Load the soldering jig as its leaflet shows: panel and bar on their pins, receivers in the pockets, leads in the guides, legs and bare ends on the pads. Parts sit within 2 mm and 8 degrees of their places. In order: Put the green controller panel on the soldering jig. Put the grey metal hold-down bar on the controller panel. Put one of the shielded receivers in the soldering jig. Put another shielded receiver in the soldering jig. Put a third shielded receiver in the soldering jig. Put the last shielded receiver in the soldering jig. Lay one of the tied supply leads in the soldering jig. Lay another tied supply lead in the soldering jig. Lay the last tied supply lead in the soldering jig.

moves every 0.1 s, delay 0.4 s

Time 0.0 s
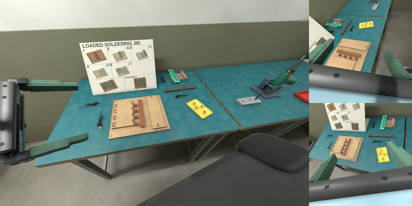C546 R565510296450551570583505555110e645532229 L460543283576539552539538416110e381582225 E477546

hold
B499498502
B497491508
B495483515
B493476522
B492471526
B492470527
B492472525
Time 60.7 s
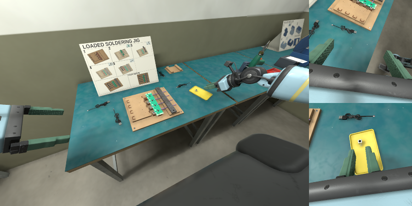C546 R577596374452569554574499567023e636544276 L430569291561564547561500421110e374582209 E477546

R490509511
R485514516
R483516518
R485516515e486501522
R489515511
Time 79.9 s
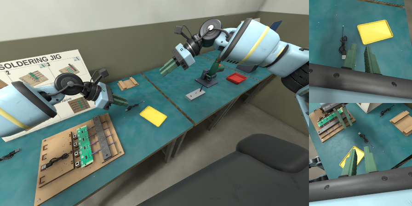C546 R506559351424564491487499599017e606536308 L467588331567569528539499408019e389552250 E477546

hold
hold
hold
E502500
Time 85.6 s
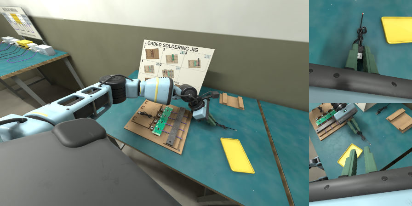C545 R608559285453564560578499562017e623537176 L573608317569565469459499409013e457563331 E536545

L451488520500501500500
L451489520
L450491520
L450493521499502500500e459493494
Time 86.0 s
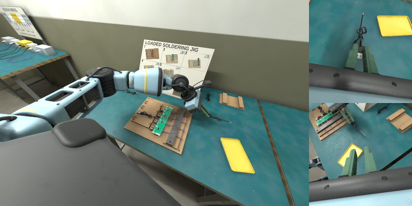C545 R608559285453564560578499562017e623537176 L560598322569565468459499409013e445558334 E536545

L450496521e459494491
L449498520
L449501519
L449502520500501500500
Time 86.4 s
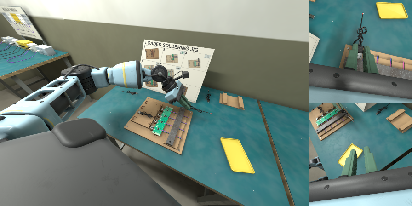C545 R608559285453564560578499562017e623537176 L539593332569565468458500409013e425556334 E536545

L451505520
L453508519500501501500
L460512515
L468517512
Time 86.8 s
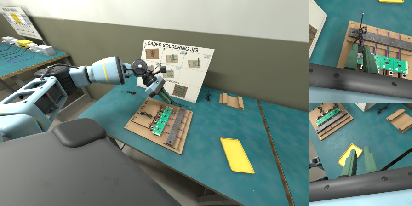C545 R608560285453564560578499562017e623537176 L517592341568565466456499410013e407554329 E536545

L482519507
L493516503
L498510501
hold
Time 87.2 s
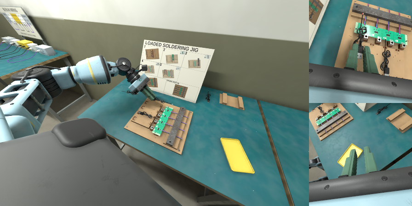C545 R608559285453564560578499562017e623537176 L497595349568565465455499411013e396554324 E536545

hold
hold
L501502500500501500500
L500504500500502499500
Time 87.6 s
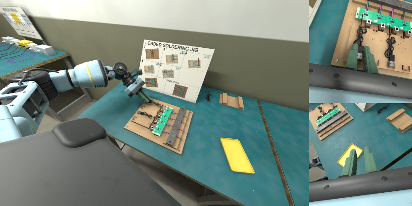C545 R608560285453564560578499562017e623537176 L492602351568565465455499411013e394555322 E536545

L500504500500502499500
L500503501
L500503500
L500503500
L500503500
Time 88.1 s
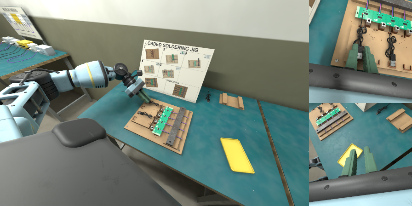C545 R608559285453564560578499562017e623537176 L492603351567565464454499411013e394555322 E536545

L500503500
hold
hold
hold
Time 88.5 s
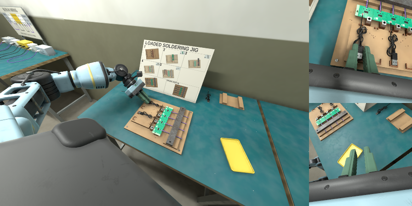C545 R608559285453564560578499562017e623537176 L492604351567564464453499412013e395556323 E536545

L500500500500500500510
L500500500500500500506
hold
hold
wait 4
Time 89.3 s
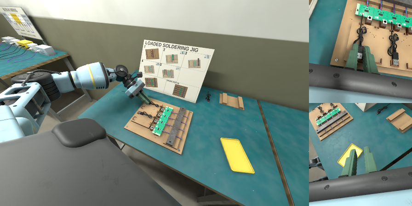C545 R608559285453564560578499562017e623537176 L492605351567564464453499412013e395556323 E536545

L500494500
L499484500
L501474502500497500500e495487499
L507469504500492500500
L517469503500488500520
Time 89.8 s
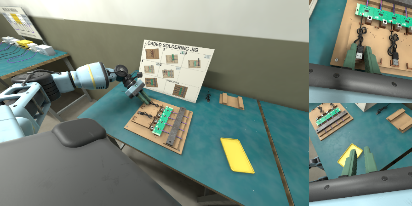C545 R608559285453564560578499562017e623537176 L492605351567564464453499412019e395556323 E536545

L527476501500484500500
L534480500500482501500
L535481499500482501500
L535482499500482500500
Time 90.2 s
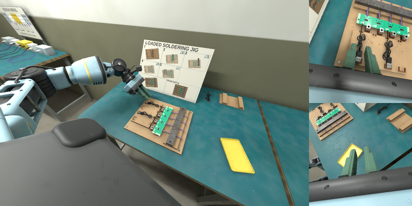C545 R608559285453564560578499562017e623537176 L493595352569565468458499409019e393552322 E536545

L535483500500481500500
L536486499500482500500
L536490499499482500500
L535494499499482500500
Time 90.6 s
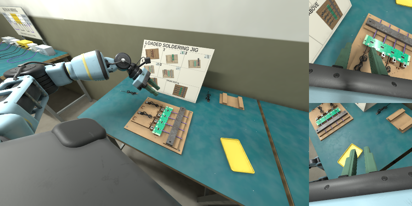C545 R608559285453564560578499562017e623537176 L506586352574566486482499402039e396550324 E536545

L535498499500481501500e534494513
L535501500500481501500
L535502500500482501500
L535505500500481500500
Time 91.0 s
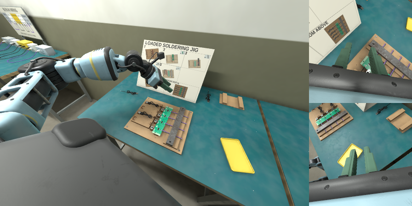C545 R608559285453564560578499562017e623537176 L522580352574567507510499400039e405548329 E536545

L536508500500481500500
L536510500499481501500
L535512500499481501500
L535514500500482501500
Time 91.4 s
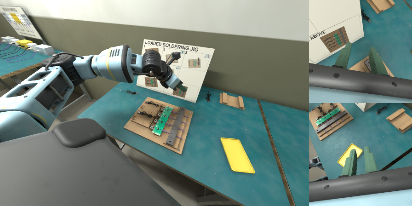C545 R607559284453564560578499562017e623536176 L537579351569568526537499407039e421546334 E536545

L535515500500482501500e554505491
L535516501500481500500e555504487
L534517501500482500500
L532518500500483501500
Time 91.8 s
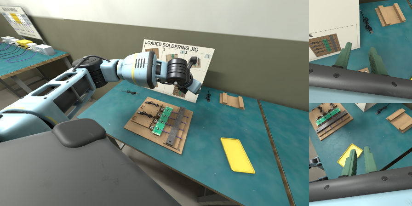C545 R607559284453564560578499562017e623536176 L553583351558569544561499421039e443549335 E536545

L528515500500485501500
L522513500499488500500
L515510500499492500500
L509506500500495500500
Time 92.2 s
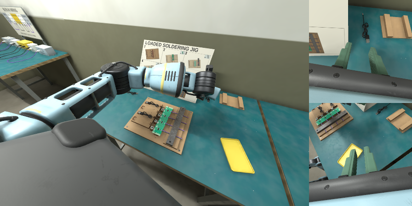C545 R608560285453564560578499562017e623537176 L568590351543569558580499441039e467552330 E536545

hold
hold
hold
hold
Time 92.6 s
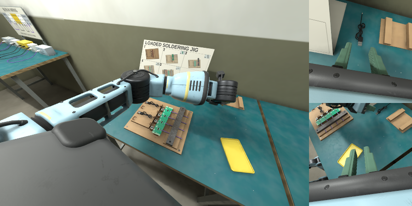C545 R608559285453564560578499562017e623537176 L578596351532570564590499456039e483555321 E536545

L502506506500500500482
L505512512
L507517517
L508519520
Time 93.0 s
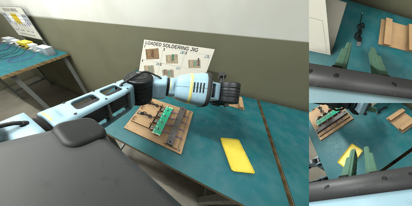C545 R608559285453564560578499562017e623537176 L579596351530570565591499458039e485555320 E536545

L507519517
L505517513
L504513508
L502510504
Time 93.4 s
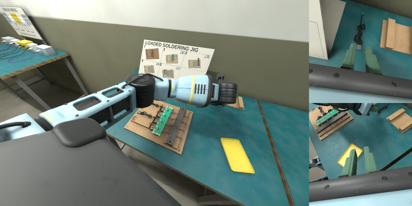C545 R608559285453564560578499562017e623537176 L581601355530570565591499458021e487557318 E536545

L501506502
L500502501
hold
hold
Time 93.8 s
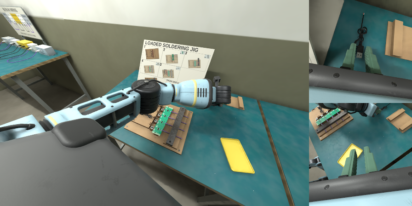C545 R608559285453564560578499562017e623537176 L584609361530570565591499458021e491560314 E536545

L500500500500500500479
hold
hold
hold
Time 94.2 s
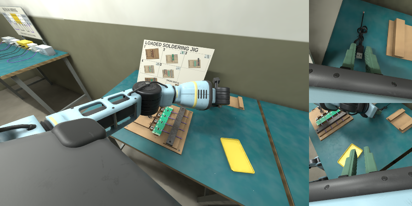C545 R608559285453564560578499562017e623537176 L584610361530570565591499458021e491561314 E536545

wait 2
L500498500
L500489500
L499477499500501500500
L495468492500506500500
L491463484500512500500
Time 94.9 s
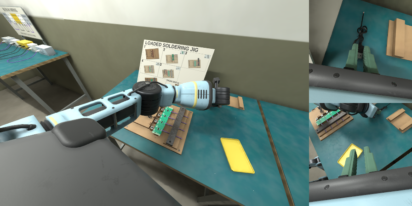C545 R608559285453564560578499562017e623537176 L584610361530570565591499458013e491561314 E536545

L486464479500516500500
L481469478499518500500
L474479479499519501500
L467487482499519501500e450492521
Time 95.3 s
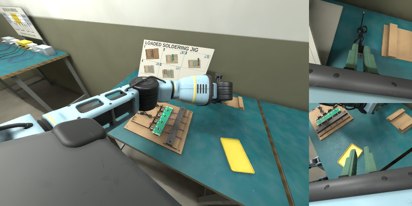C545 R608559285453564560578499562017e623537176 L583601360533570564589499455013e488557318 E536545

L461494483499519500500e446496518
L458497483499519500500e443499514
L456500484499519500500e440498510
L454502485500519500500
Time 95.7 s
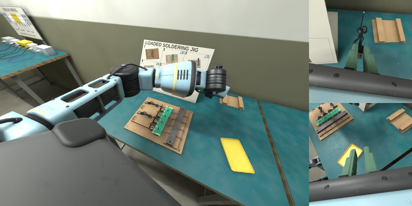C545 R608559285453564560578499562017e623537176 L575588351548570553575499433013e470552329 E536545

L452503485500519500500
L452505485499519500500
L451506485499519500500
L450506486499519500500
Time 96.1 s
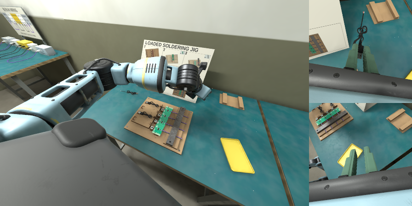C545 R608559285453564560578499562017e623537176 L557585344561570538553499415013e446550335 E536545

L450506486500519500500
L450507486500519500500
L450507487499519500500
L449507487499519500500
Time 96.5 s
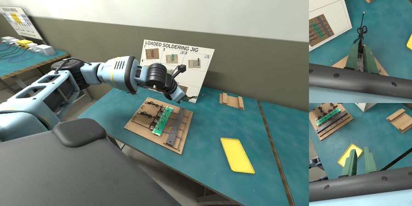C545 R608559285453564560578499562017e623537176 L536587338569569520528500404013e420550333 E536545

L449507487500519500500
L449507487500518500500
L450508487500518500500
L452510487500518501500
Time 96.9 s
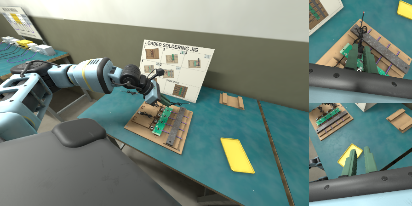C545 R608559285453564560578499562017e623537176 L514590332572569499499499400013e397548325 E536545

L459515489500516501500
L468520492499512500500
L481521496499507500500
L492517498500503501500
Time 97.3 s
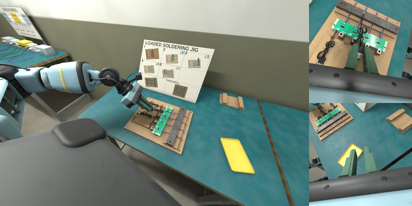C545 R608559285453564560578499562017e623537176 L492592326569569480472500404013e380546313 E536545

L498510500
hold
hold
hold
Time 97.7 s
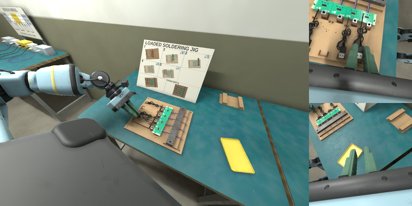C545 R608559285453564560578499562017e623537176 L478600323565569467455499411013e375544307 E536545

L500502500499500499500
L500504500499500498500
L500504500
L500503500500500499500
L500503500
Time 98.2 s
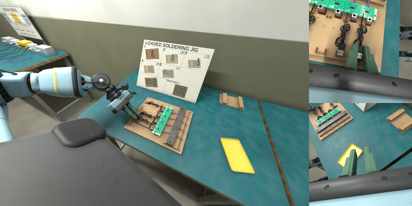C545 R608559285453564560578499562017e623537176 L478602323564569467455499411013e375545307 E536545

L500503500
L500503500
L500503500
hold
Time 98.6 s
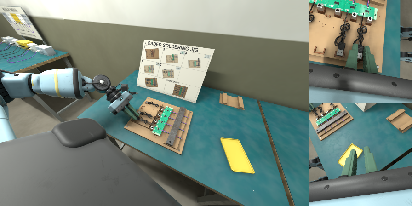C545 R608559285453564560578499562017e623537176 L478604323565568466454499411013e375545307 E536545

hold
L500498500
L500495499
hold
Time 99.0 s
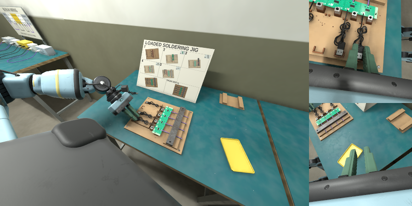C545 R608559285453564560578499562017e623537176 L478605323565568466454499411013e375545308 E536545

L500500500
L500503500
L500503500
L500503500
L500503500
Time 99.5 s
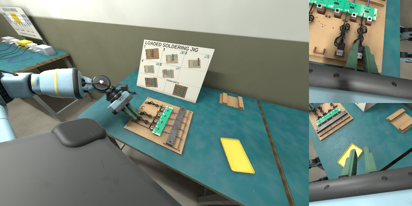C545 R608559285453564560578499562017e623537176 L478603323565568466454499411013e375545307 E536545

hold
hold
L499501500
L499499500
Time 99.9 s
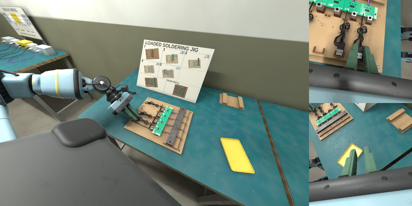C545 R608559285453564560578499562017e623537176 L478605323565568466454499411013e375545307 E536545

L500498500
L500496500
L500496500
L500498500500500499500
L500500500
L500502500
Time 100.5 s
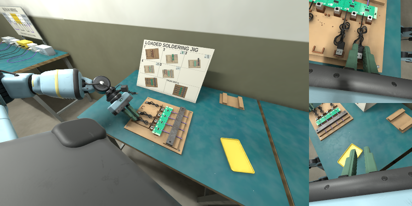C545 R608559285453564560578499562017e623537176 L478604323565568466455499411013e375545307 E536545

L500503500
L500503500
L500503500
L500503500
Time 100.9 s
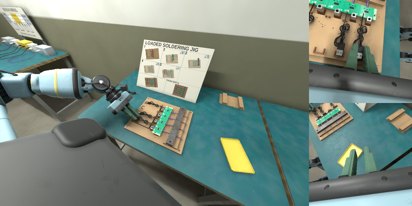C545 R608559285453564560578499562017e623537176 L477603323566567466454500411013e375545307 E536545

hold
hold
L500502500500500500510
L500502500500500500506
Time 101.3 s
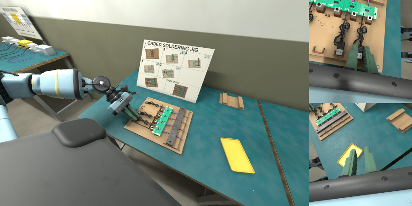C545 R608559285453564560578499562017e623537176 L478605323566567466454499411013e375545307 E536545

hold
hold
L499494500
L498484501
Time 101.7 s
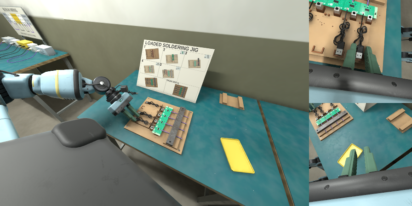C545 R608559285453564560578499562017e623537176 L477605323566567466455499411023e375545307 E536545

L494477508500499501500
L488474520500499502500
L484478532501498503520
L484486542502497505500
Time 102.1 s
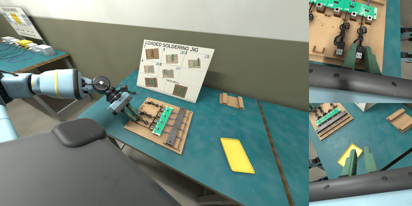C545 R608559285453564560578499562017e623537176 L477603323566567466454500411019e375545307 E536545

L485493548502497506500
L485497550503497506500
L485500550503497506500
L484502549503497506500e517502518
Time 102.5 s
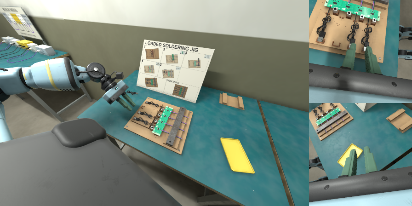C545 R608559285453564560578499562017e623537176 L472594333564570469457499410028e374543306 E536545

L484505549503497506500e519501518
L484506549503497506500e522502519
L485508545502497506500
L487507539502497506500
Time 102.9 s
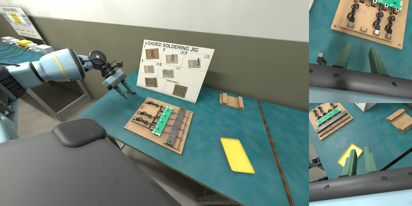C545 R608559285453564560578499562017e623537176 L466593355559576474461499408039e379545311 E536545

L489507530502498505500
L492505522502499503500
L496503513501499502500
hold
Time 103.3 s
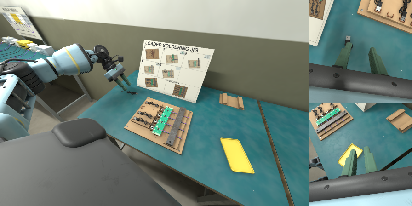C545 R608560285453564560578499562017e623537176 L459595375554582479465499406039e388546319 E536545

L499501501
hold
hold
hold
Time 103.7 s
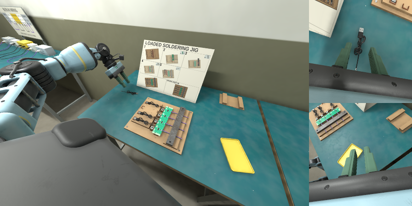C545 R608560285453564560578499562017e623537176 L457597383551584481467499406039e395547324 E536545

L508505498500500500482
L516511495
L523517492
L526519492
L523519493
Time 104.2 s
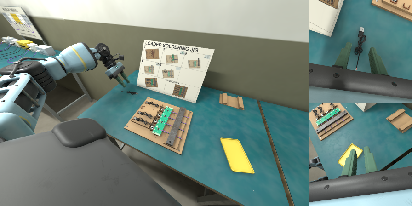C545 R608560285453564560578499562017e623537176 L456597383550584481467499406039e395547324 E536545

L517517494
L510514496
L506511498501500500500
hold
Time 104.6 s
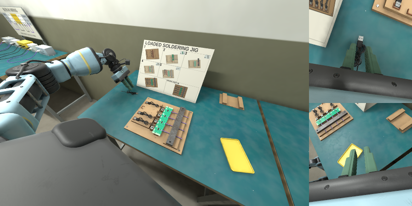C545 R608560285453564560578499562017e623537176 L465604380550584481467499406021e397550325 E536545

L501502500
L500500500
hold
L499500500500500500479
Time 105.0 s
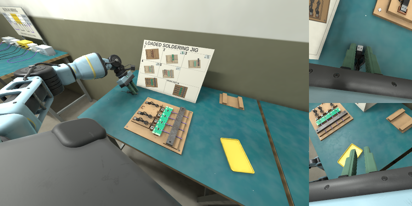C545 R608560285453564560578499562017e623537176 L471610379551584481467499406021e399552326 E536545

hold
hold
hold
hold
hold
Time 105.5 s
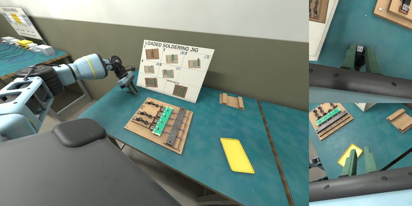C545 R608560285453564560578499562017e623537176 L471610378550584482467499406020e399552326 E536545

L500498500
L501489500
L501479500500498500500e496490499
L501479497500492500500
L502484494500486500500
L503490492500482499500
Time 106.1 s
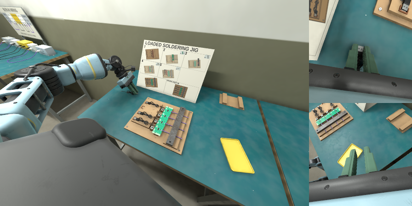C545 R608560285453564560578499562017e623537176 L471610378550584482467499406013e399552325 E536545

L503493492500481499500
L503496492499481499500
L503496493500481499500
L502496492500481500500
